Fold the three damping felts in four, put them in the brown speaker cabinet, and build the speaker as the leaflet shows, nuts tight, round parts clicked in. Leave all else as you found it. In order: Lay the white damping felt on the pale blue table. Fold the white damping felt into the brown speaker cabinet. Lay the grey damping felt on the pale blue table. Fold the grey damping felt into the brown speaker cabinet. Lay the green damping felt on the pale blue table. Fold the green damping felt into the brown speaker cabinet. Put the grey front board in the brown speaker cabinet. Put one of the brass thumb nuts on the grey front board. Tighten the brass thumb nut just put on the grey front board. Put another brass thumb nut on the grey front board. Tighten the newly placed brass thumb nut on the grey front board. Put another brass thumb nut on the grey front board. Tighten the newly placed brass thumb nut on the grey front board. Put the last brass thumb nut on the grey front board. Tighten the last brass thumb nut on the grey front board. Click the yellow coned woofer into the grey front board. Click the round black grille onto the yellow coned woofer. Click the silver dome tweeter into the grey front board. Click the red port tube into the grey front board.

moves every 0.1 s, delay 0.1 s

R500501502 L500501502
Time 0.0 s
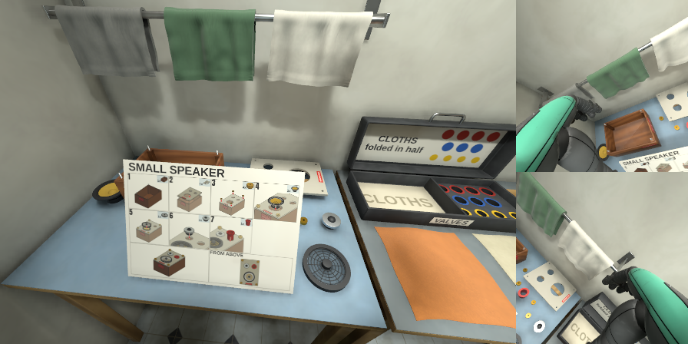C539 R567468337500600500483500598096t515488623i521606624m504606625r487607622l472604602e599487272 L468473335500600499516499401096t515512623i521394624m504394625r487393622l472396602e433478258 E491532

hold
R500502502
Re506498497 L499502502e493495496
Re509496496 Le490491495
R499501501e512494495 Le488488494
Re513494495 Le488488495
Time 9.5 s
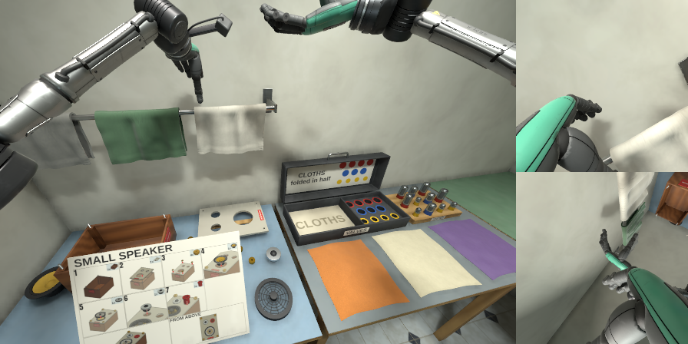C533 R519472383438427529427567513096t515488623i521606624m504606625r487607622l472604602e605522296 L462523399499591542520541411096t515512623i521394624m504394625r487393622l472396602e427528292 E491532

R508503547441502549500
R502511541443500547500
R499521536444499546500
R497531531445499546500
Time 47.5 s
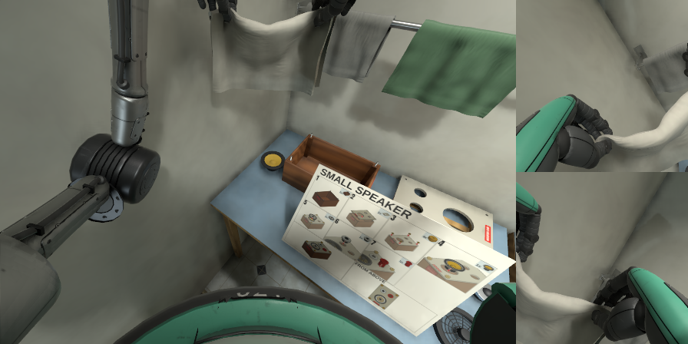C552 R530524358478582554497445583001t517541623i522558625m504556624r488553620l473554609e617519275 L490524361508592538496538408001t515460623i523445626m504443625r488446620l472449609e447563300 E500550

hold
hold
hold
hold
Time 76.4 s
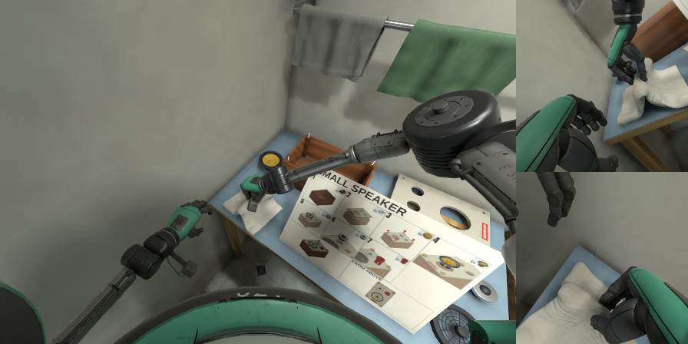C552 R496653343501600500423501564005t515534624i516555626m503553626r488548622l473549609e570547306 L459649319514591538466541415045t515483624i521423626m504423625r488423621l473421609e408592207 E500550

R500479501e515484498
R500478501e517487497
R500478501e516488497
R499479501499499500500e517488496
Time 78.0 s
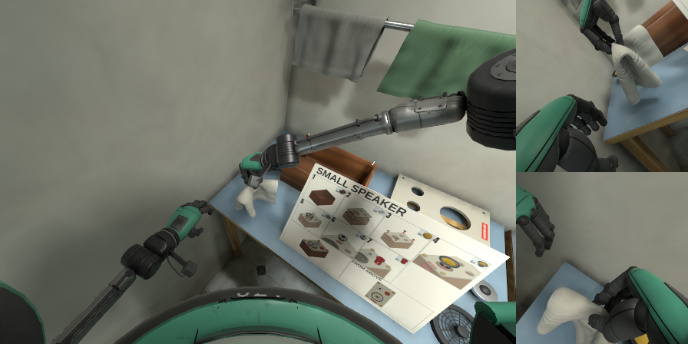C552 R497629344500600499422501562004t520533625i527553626m503552626r488548621l473549609e579533305 L459649319514591538466541415045t515483624i521423626m504423625r488423621l473421609e408592207 E500550

hold
Rt498533486
Ri491484493
hold
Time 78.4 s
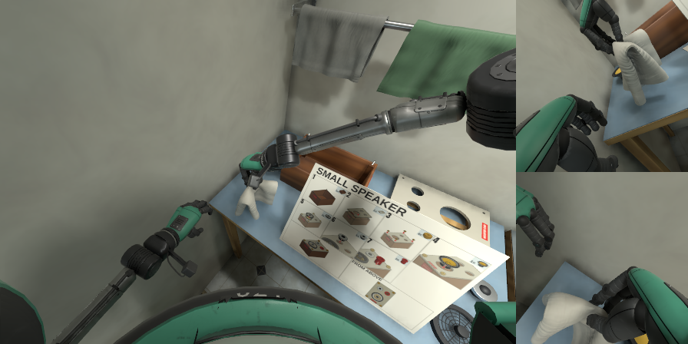C552 R497629344501600499422501562004t521533625i528552626m503551626r488548621l473549609e579533305 L459649319514591538466541415045t515483624i521423626m504423625r488423621l473421609e408592207 E500550

hold
hold
hold
hold
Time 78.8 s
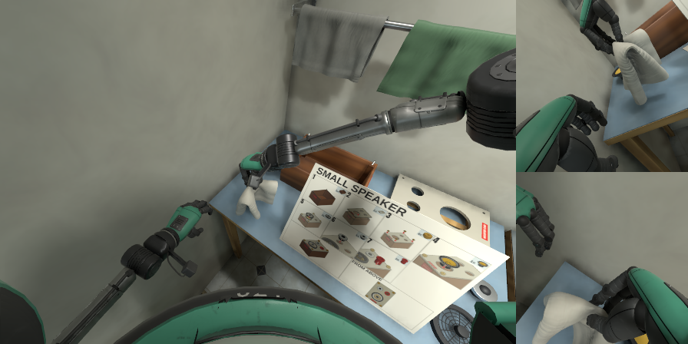C552 R497629344501600499422501562004t521533625i528552626m503551626r488548621l473549609e579533305 L459649319514591538466541415045t515483624i521423626m504423625r488423621l473421609e408592207 E500550

hold
hold
hold
hold
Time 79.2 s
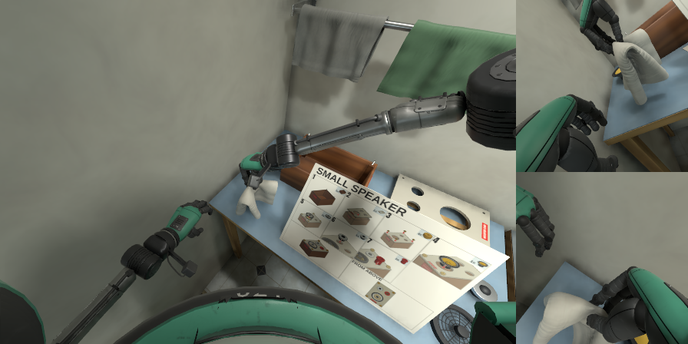C552 R497629344501600499422501562004t521533625i528552626m503551626r488548621l473549609e579533305 L459649319514591538466541415045t515483624i521423626m504423625r488423621l473421609e408592207 E500550

hold
hold
hold
hold
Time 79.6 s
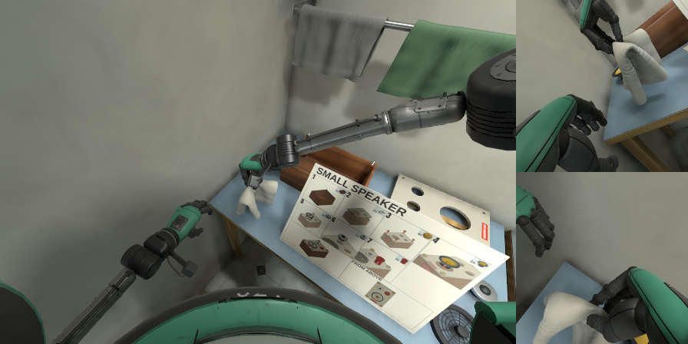C552 R497629344501600499422501562004t521533625i528552626m503551626r488548621l473549609e579533305 L459649319514591538466541415045t515483624i521423626m504423625r488423621l473421609e408592207 E500550

hold
hold
hold
hold
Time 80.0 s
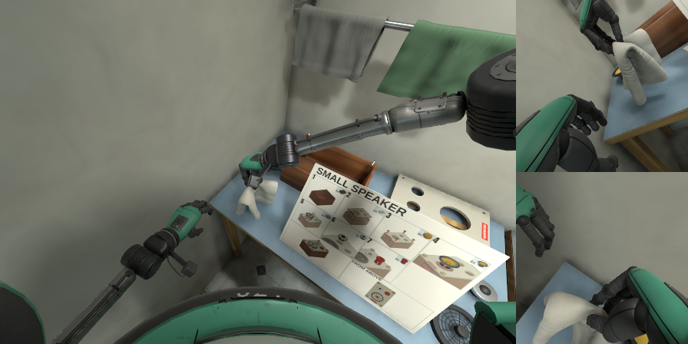C552 R497629344501600499422501562004t521533625i528552626m503551626r488548621l473549609e579533305 L459649319514591538466541415045t515483624i521423626m504423625r488423621l473421609e408592207 E500550

hold
hold
hold
hold
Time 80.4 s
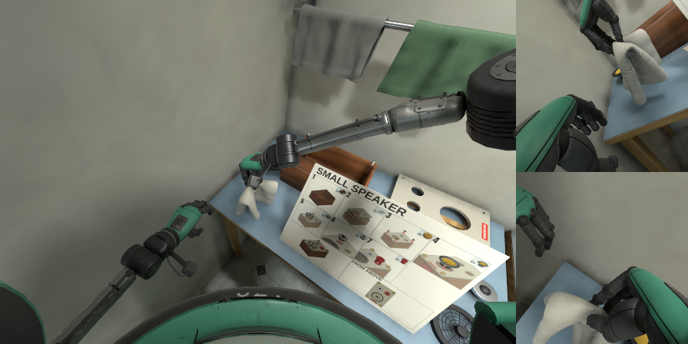C552 R497629344501600499422501562004t521533625i528552626m503551626r488548621l473549609e579533305 L459649319514591538466541415045t515483624i521423626m504423625r488423621l473421609e408592207 E500550

hold
hold
hold
hold
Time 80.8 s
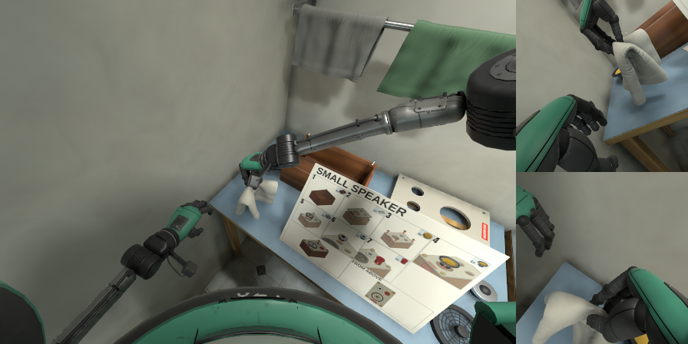C552 R497629344501600499422501562004t521533625i528552626m503551626r488548621l473549609e579533305 L459649319514591538466541415045t515483624i521423626m504423625r488423621l473421609e408592207 E500550

hold
hold
hold
R501497502
R503491504e513495495
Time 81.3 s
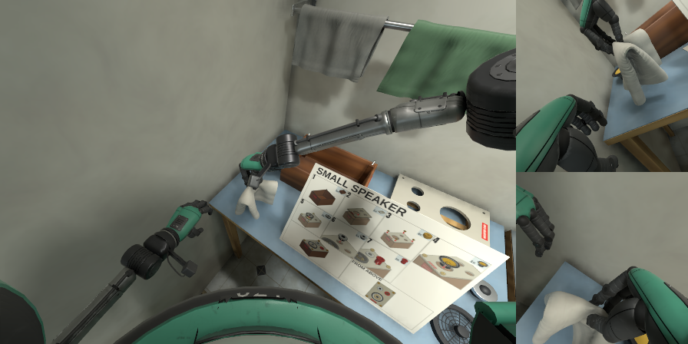C552 R497629344501600499422501562004t521533625i528552626m503551626r488548621l473549609e579533305 L459649319514591538466541415045t515483624i521423626m504423625r488423621l473421609e408592207 E500550

R506482507e518493493
R509476509e521490491
R510473510e521489491
R510469511
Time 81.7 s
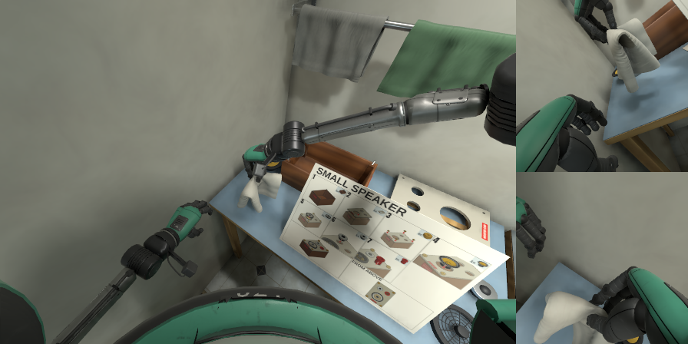C552 R501621347500600499422501562004t521533625i528552626m503551626r488547621l473549609e584531303 L459649319514591538466541415045t515483624i521423626m504423625r488423621l473421609e408592207 E500550

R511471511500500500500
R511468513
R512471512
R513473512
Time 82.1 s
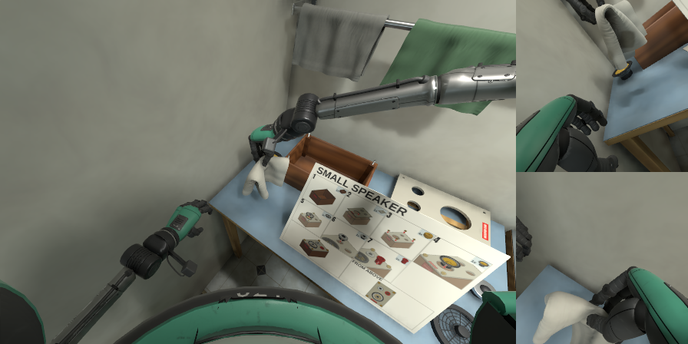C552 R505607352500600500422500562004t521533625i528552626m503551626r488547621l473549609e589524300 L459649319514591538466541415045t515483624i521423626m504423625r488423621l473421609e408591207 E500550

R517477513
R521483515500500499500
R525491516499500498500
R528495517e515503491
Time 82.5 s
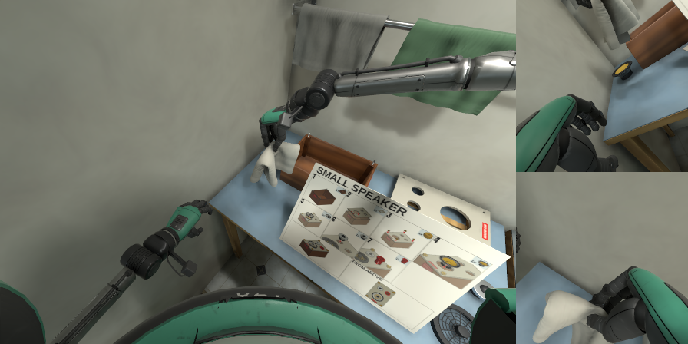C552 R512599357500600500422500562004t521533625i528552626m503551626r488547621l473549609e594522297 L459649319514591538466541415045t515483624i521423626m504423625r488423621l473421609e408591207 E500550

R530498517498500499500
R530496518499500499500
R530498517499500498500
R530497517499500498500
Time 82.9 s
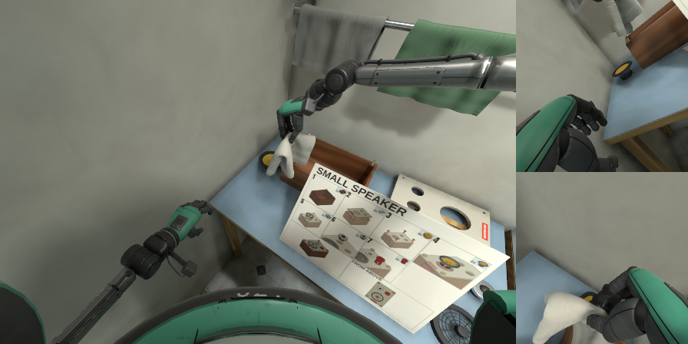C552 R526596365502600498422503562004t521533625i528552626m503551626r488547621l473549609e598524295 L459649319514591538466541415045t515483624i521423626m504423625r488423621l473421609e408592207 E500550

R529497517499500498500
R529497518499500498500
R530497516499500498500
R530498514499500498500e506505496
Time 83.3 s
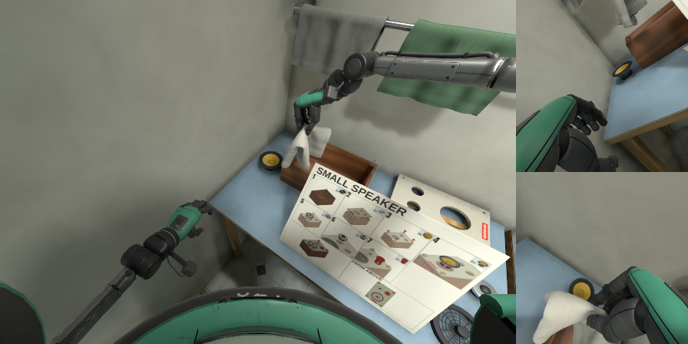C552 R539595373505600497422506562004t521532625i528552626m503551626r488547621l473549609e601527293 L459649319514591538466541415045t515483624i521423626m504423625r488423621l473421609e408592207 E500550

R530501508498499498500e508503493
R530503501498499498500e511503491
R531505495498499498500e514502488
R532508491498499497500
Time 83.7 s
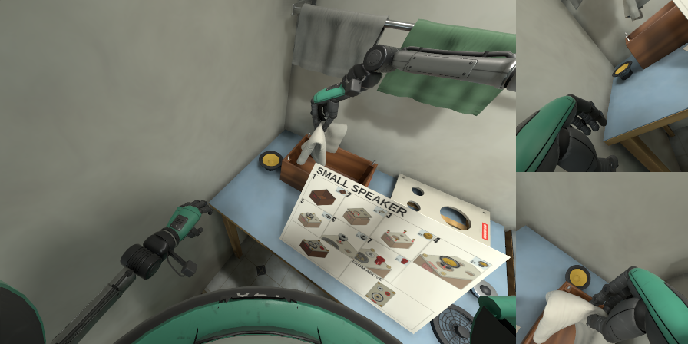C552 R552595375507600495422509561004t521532625i528551626m503551626r488547621l473549609e603528292 L459649319514591538466541415045t515483624i521423626m504423625r488423621l473421609e408592207 E500550

R532508489498499497500
R532509489498499497500
R532508490498499497500
R531508490498499497500
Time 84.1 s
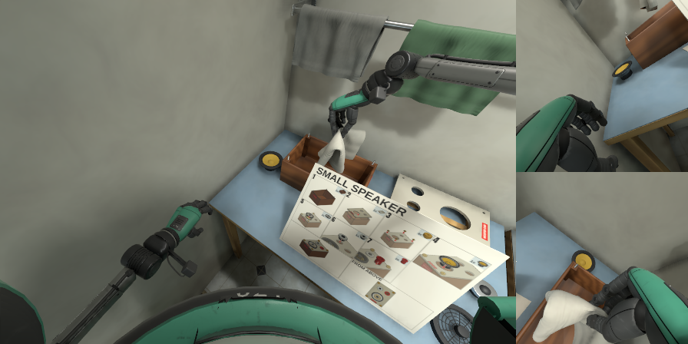C552 R566598371511599493421513560004t521532625i528551626m503551626r488547621l473549609e608530287 L459649319514591538466541415045t515483624i521423626m504423625r488423621l473421609e408592207 E500550

R528510490498499497500m501490495
R525512491498499498500
R517516493498499498500
R509519496498499498500t499535486i491483493m502489495e501503498
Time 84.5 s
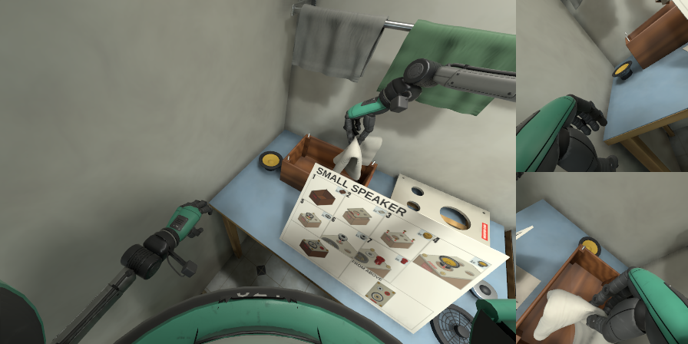C552 R578603367514599490421517559004t520532625i528551626m503550626r488547621l473549609e613532283 L459649319514591538466541415045t515483624i521423626m504423625r488423621l473421609e408592207 E500550

R503523498498500498500
R501523499499500498500
R500525498499500498500t499537485i493482492
R501524499499500498500
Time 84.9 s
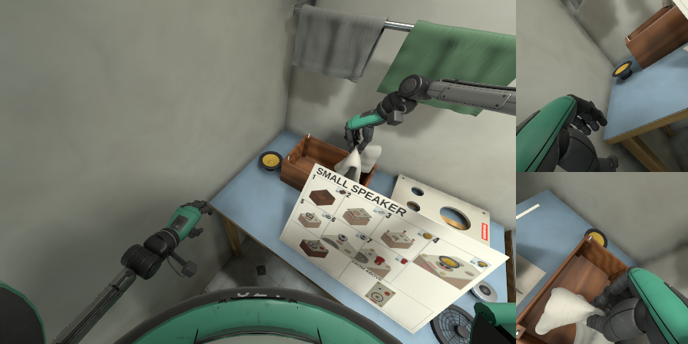C552 R580611367516598488421520558004t520531626i526551626m502549626r488547621l473549609e612534284 L459649319514591538466541415045t515483624i521423626m504423625r488423621l473421609e408592207 E500550

R501524498499500498500
R500524498499500498500i498480491
R500524499499500498500
R500524499499500498500
